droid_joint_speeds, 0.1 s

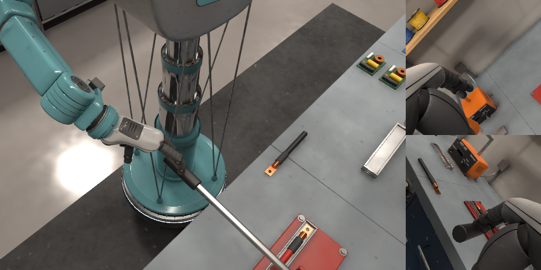R joints -39 28 25 116 75 -49 -54, 266 -360 123, 19 11 -98, 84 49 22, 96, tips 15 -12 123, 22 106 124, 4 107 125. L joints 117 1 -82 92 79 -98 90, 402 -76 540, 0 0 -100, -100 0 0, 96, tips 15 12 123, 21 -106 124, 4 -106 125. Torso joints 554. Camera 572 -635 794, -34 48 -81, 73 67 9

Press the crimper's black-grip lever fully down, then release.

[0.08, -0.07, -0.09, -0.24, 0.07, 0.07, -0.26, 0.00, 0.000, 0.000, 0.000, 0.000, 0.000, 0.000, 0.000, 0.000, 0.000, 0.00, -0.01, 0.00, -0.01, 0.00, 0.00, -0.01, 0.00, 0.000, 0.000, 0.000, 0.000, 0.000, 0.000, 0.000, 0.000, 0.000, -0.001]
